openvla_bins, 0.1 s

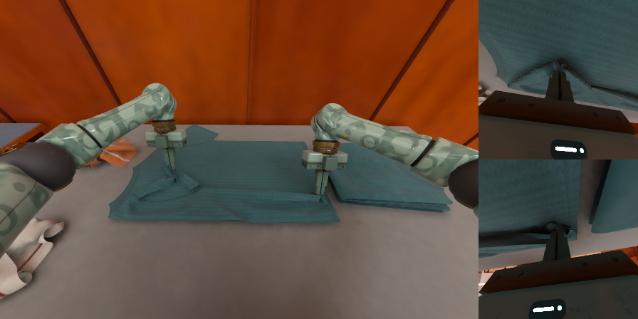R 247 95 493, -2 97 24, 100 2 -1, 2. L -231 20 547, 0 92 40, 100 1 0, 2. Base. Head 0 45. Camera 1218, 0 -71 -71

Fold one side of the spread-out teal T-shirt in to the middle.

129 129 130 125 128 128 0 128 129 131 126 128 128 0 128 128 128 128 128
